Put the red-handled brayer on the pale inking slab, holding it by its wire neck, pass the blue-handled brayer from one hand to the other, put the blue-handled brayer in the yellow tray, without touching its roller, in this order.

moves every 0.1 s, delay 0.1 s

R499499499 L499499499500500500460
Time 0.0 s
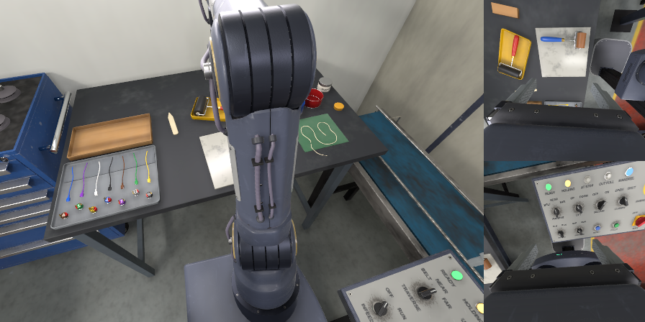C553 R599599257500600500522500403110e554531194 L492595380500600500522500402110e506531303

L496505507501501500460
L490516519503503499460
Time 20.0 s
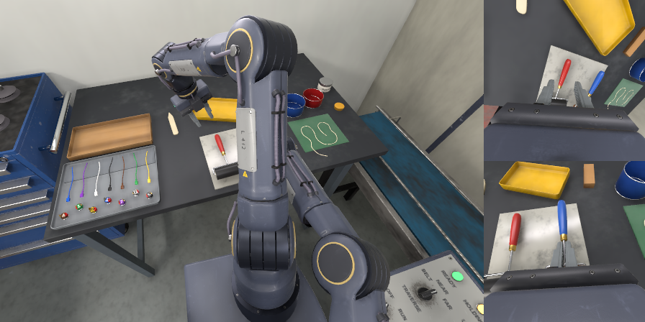C554 R514654383479571567596500530003e546596268 L472634391524597509581475553039e509545335

R493473483500486500500 L545499501
R493486483500484500500 L547499501
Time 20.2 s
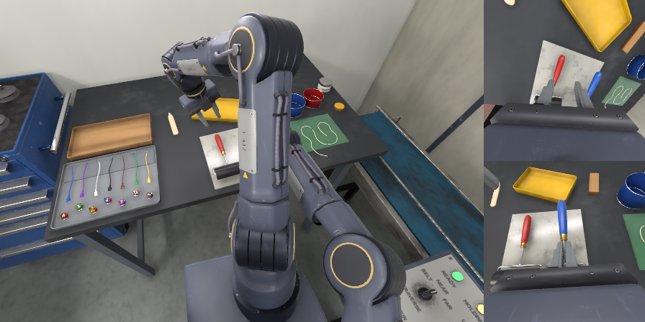C554 R513648381475571566593500536003e548593268 L478634392525596509581474553039e510544334

R493495484500485500500 L542499501500499500500
R494496487500487500500 L535499501
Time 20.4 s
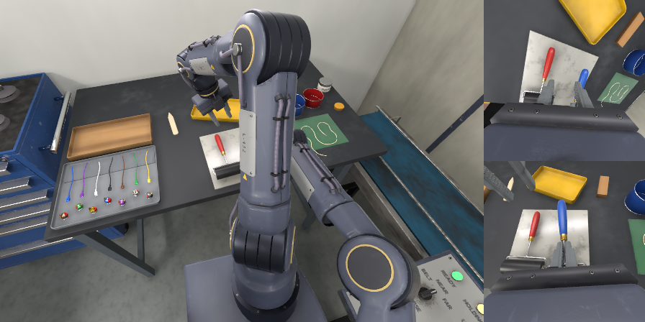C554 R511646377466571562587500549003e554592266 L490634392525596509580474554039e511540328

R495498491 L520499500
R498499496
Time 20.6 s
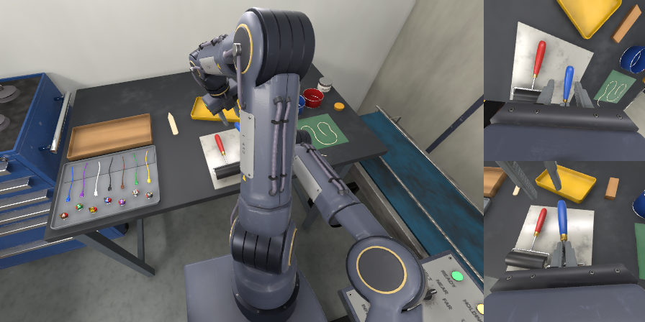C554 R510646375462571559584500554003e555592266 L494634393525596509580474554039e511539326

L500499499
hold
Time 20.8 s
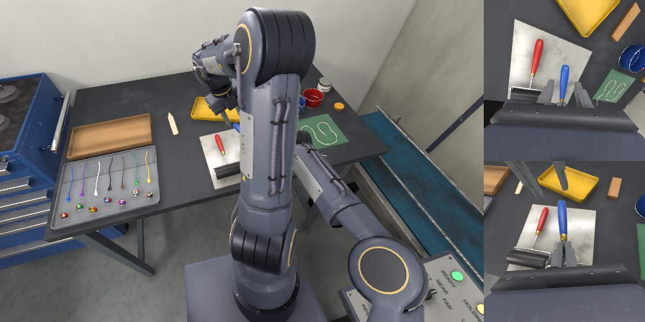C554 R510646375462571559584500554003e555592266 L495634393525596509580474554039e511539326

L500501499
L502510499
L505520500501501500500
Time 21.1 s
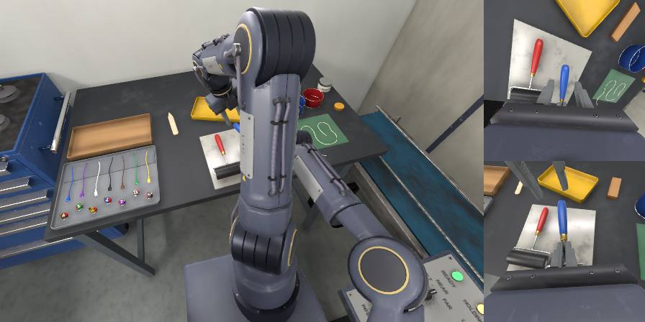C554 R510646375462571559584500554003e555592266 L495634393525596509580474554039e511539326

L507524501
L507523501
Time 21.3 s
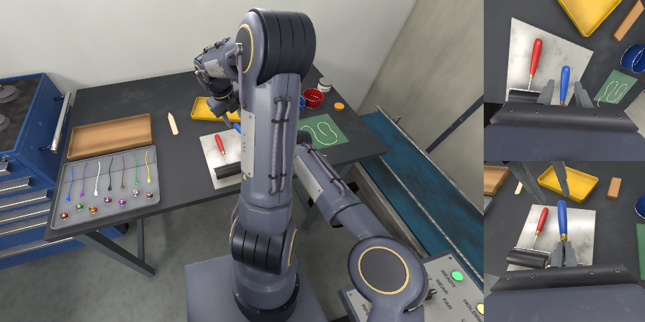C554 R510646375462571559584500554003e555592266 L496640393525596510580474553039e513541329

L505518500501500500500
L504514500
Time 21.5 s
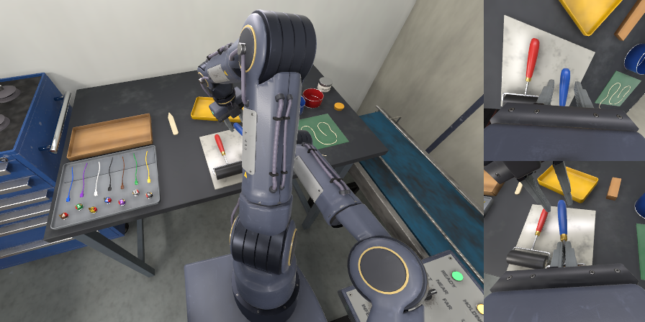C554 R510646375462571559584500554003e555592266 L498644394525596510581474553039e514543331

L502507499
hold
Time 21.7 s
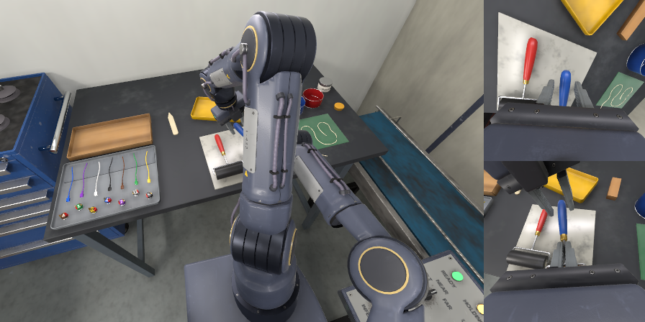C554 R510646375462571559584500554003e555592266 L499647394525596510581473553039e514543332

hold
L500499499500500500460
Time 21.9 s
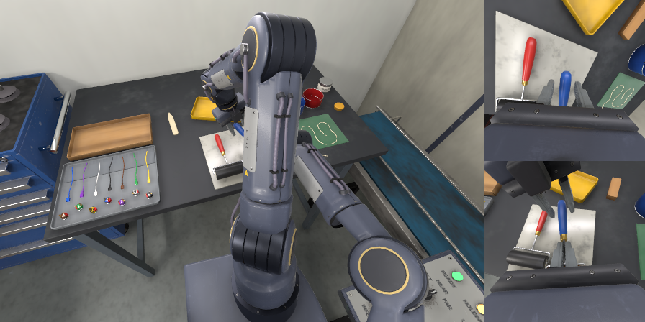C554 R510646375462571559584500554003e555592266 L499647394525596510581473553039e514543332

hold
hold
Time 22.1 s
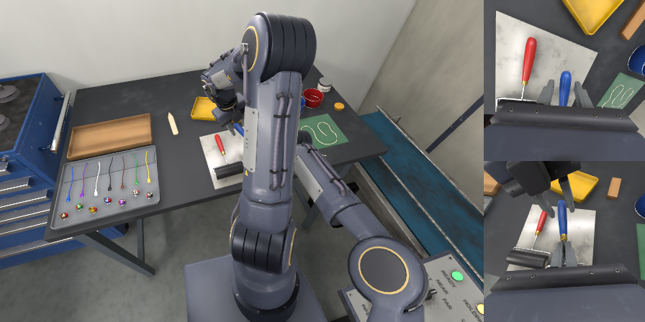C554 R510646375462571559584500554003e555592266 L499647394525596510581474553038e514543332

hold
hold
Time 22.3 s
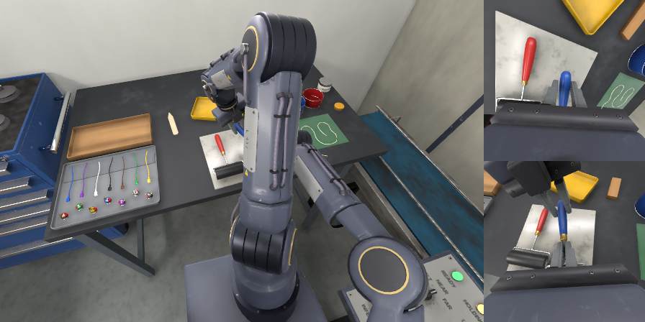C554 R510646375462571559584500554003e555592266 L499647394525596510581474553020e514543332

hold
R500499499500500500526
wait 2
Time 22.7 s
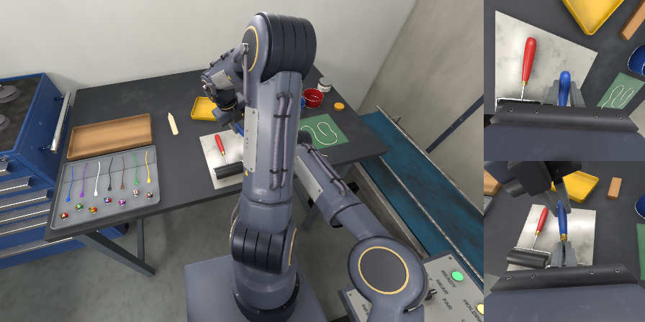C554 R510646375462571559584500554003e555592266 L499647394525596510581474553020e514543332

hold
hold
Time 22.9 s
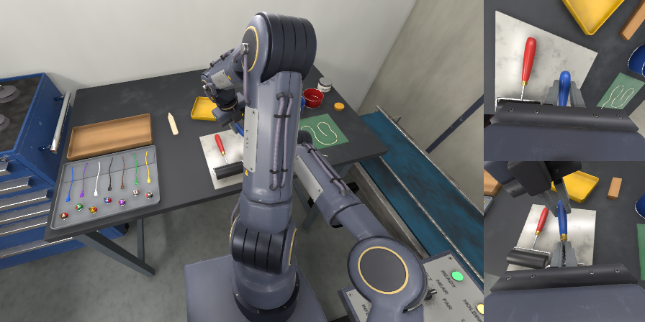C554 R510646375462571559584500554003e555592266 L499647394525596510580474553020e514543332

hold
R499499498
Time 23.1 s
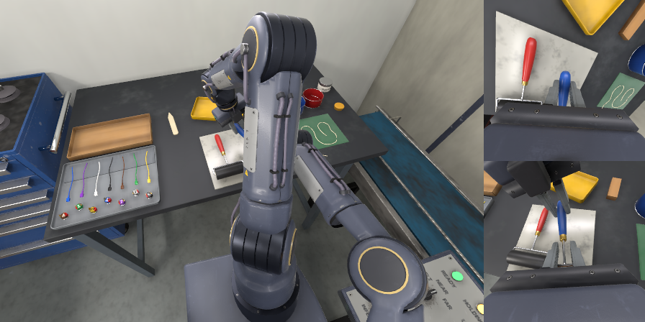C554 R510646375462571559584500554029e555592266 L499648394525596511581474553020e514543332

hold
hold
hold
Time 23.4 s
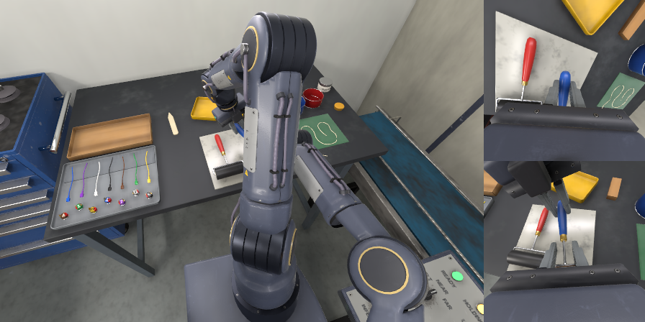C554 R510646375462571559584500554029e555592266 L499648394525596511581474553020e514543332

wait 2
R499500498 L500498499
hold
L500498499
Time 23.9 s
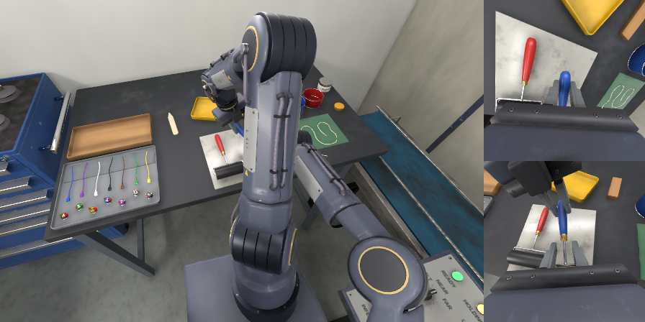C554 R510646375462571559584500554029e555592266 L499647394525596511581474553020e514543332

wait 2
R504485491
R510472482 L499499500
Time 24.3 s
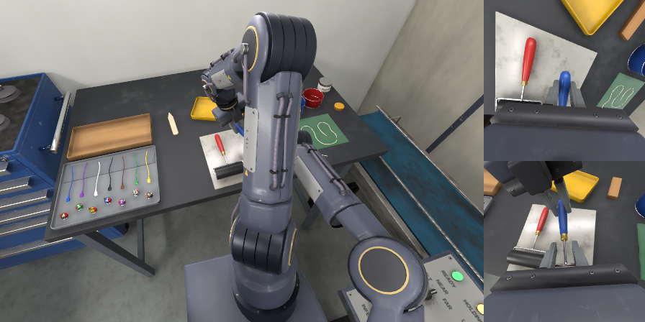C554 R510646375462571559584500554029e556590265 L499647394525596511581474553020e514543332

R515464474 L493498507500495500500
R515469469 L485499517500490500500
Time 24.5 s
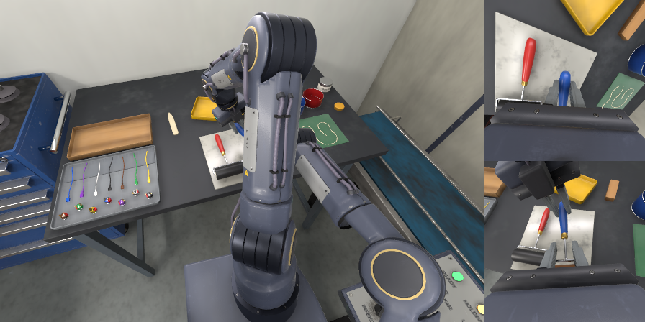C554 R513639371462571559584500554029e562583261 L498647394525596511580474553020e514544333

R515476464 L477499526500486500500
R515486460500499500500 L473500530500484500500
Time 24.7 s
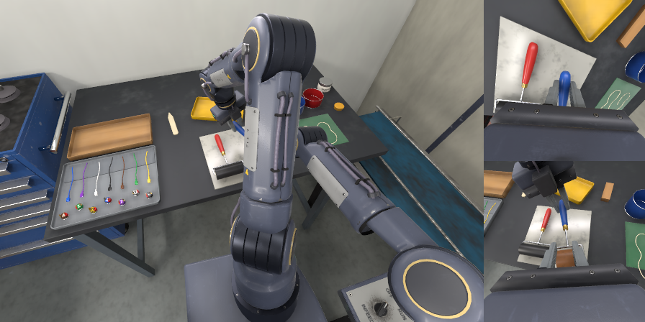C554 R516633364462571559584500554029e567576255 L495647399523596513576474560020e515547337

R514492460e527479472 L470499534500482500500
R512495465 L468499536500481500500
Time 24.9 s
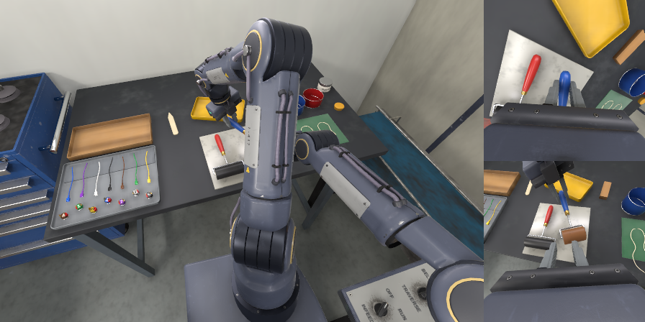C554 R519631356462571559584500554029e573570249 L489647406522596515568474569020e515551343

R506498479 L467499537500481500500
R502499491 L467500538501480500500
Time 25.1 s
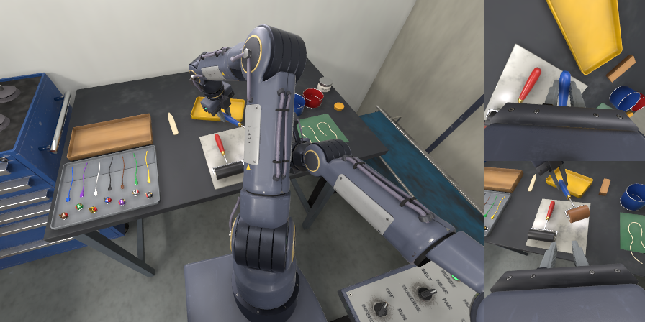C554 R521630351462571559584500554029e575569246 L484647412520596517560474575020e514554346

L467500538501480500500
L468499537501480500500
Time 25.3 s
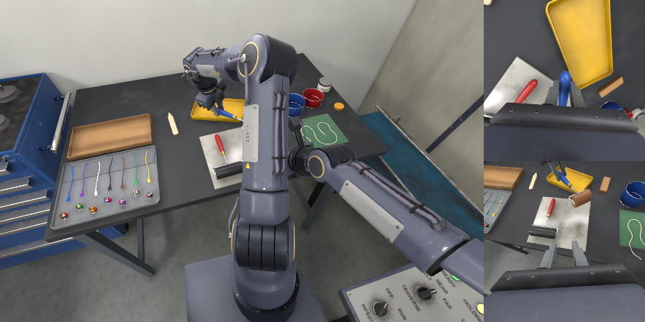C554 R522630349462571559584500554029e576568245 L476648422516596520546474585020e511564353

L468499536500480500500
L469500535501481500500
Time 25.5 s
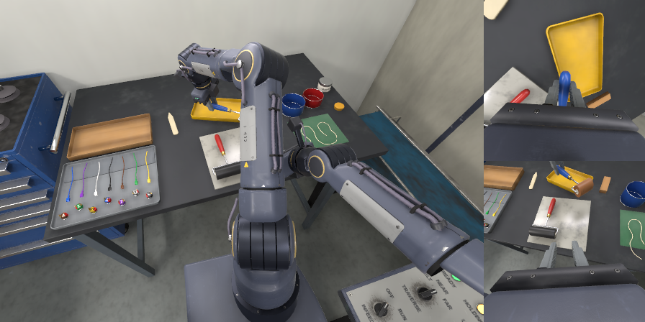C554 R522630349462571559584500554029e576568245 L469648429513597523533474591020e507571358

L471504532501483500500
L475509528501485500500
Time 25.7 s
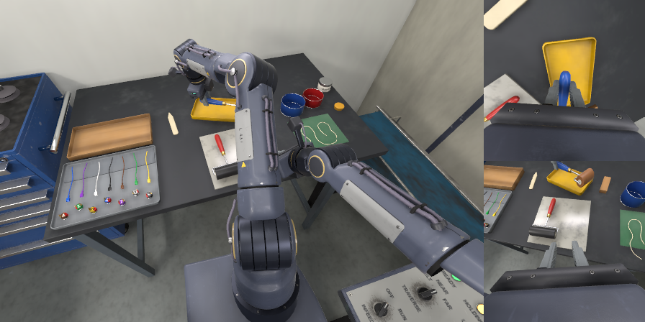C554 R522630349462571559584500554029e576568245 L465648435511597523524475594020e505575360

L484519518501490500500
L492527509501495499500
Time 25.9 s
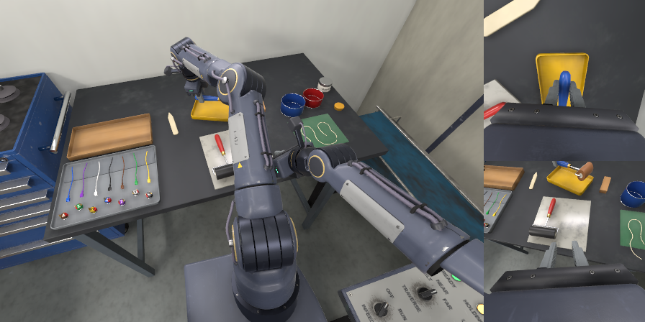C554 R522630349462571559584500554029e576568245 L459650441508597525513475596020e499583363

L498526502
L499523499
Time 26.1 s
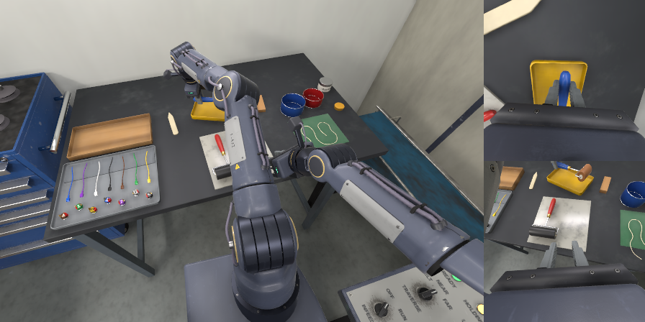C554 R522630349462571559584500554029e576568245 L457656443507596525509474596020e497588364

L500517498500500500500
L500512498
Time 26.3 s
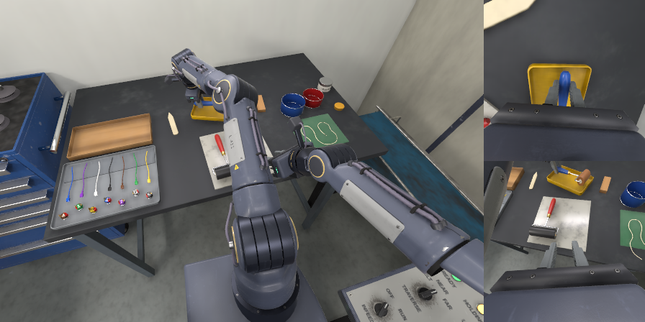C554 R522630349462571559584500554029e576568245 L457662444507596526509474596020e497591365

L500505499
L500501499
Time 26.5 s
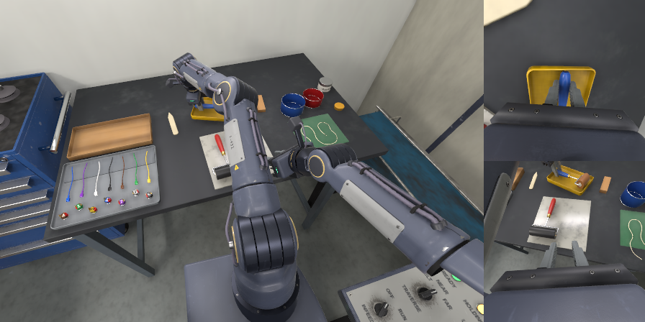C554 R522630349462571559584500554029e576568245 L457664444507597525509474596020e497592365

hold
hold
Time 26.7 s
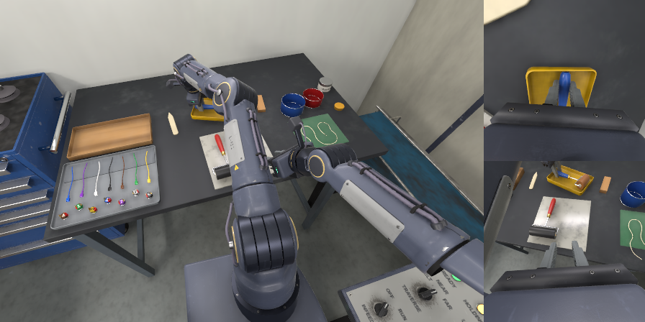C554 R522630349462571559584500554029e576568245 L457664444507597525509474596020e497592365

L500498498500500500510
L500498498500500500509
hold
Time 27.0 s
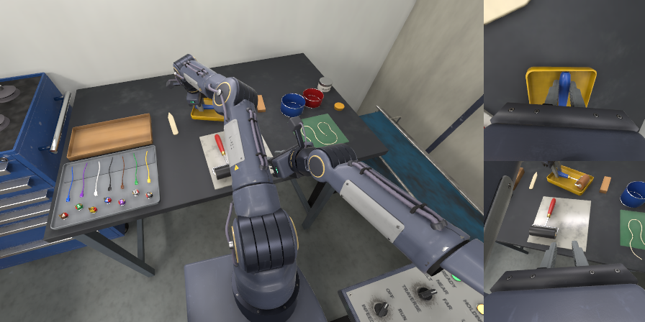C554 R522630349462571559584500554029e576568245 L457664444506597525509474596022e497592365

L500499498500500499500
L499493497
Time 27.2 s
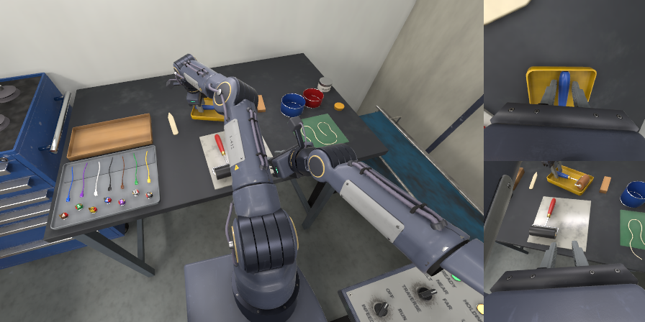C554 R522630349462571559584500554029e576568245 L457664444506597525509474596030e497592365

L498480494
L498467489e507480494
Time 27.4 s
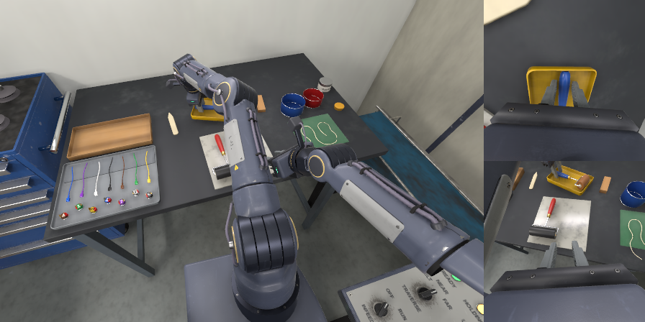C554 R522630349462571559584500554029e576568245 L457664443507597525509474596029e497591365

L500460483e511473493
L503461478
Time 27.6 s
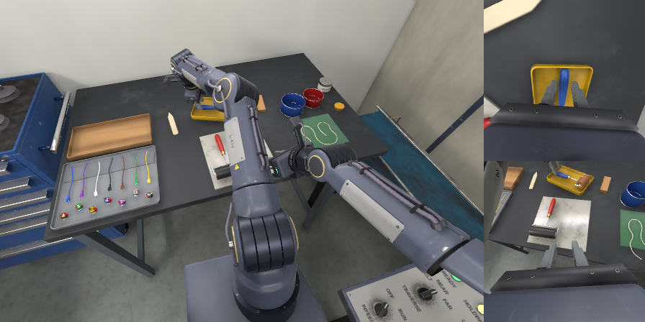C554 R522630349462571559584500554029e576568245 L457656441507596525509474596029e499584363

L506464474
L509470471
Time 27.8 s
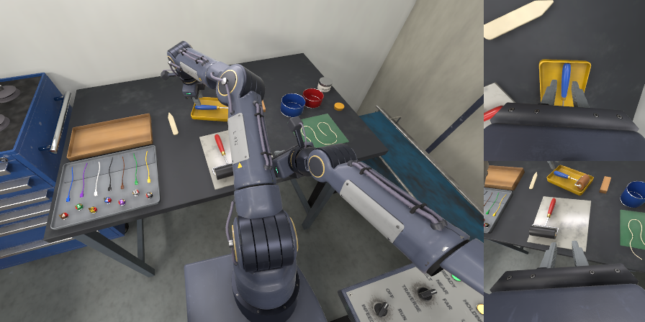C554 R522630349462571559584500554029e576568245 L457648437507596526509474596029e503576360

L510474472
L507482479
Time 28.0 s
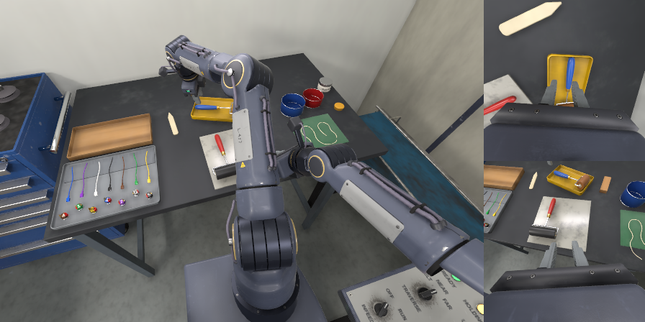C554 R522630349462571559584500554029e576568245 L459642431507596526509474596029e507568356

L503491489
L500498496
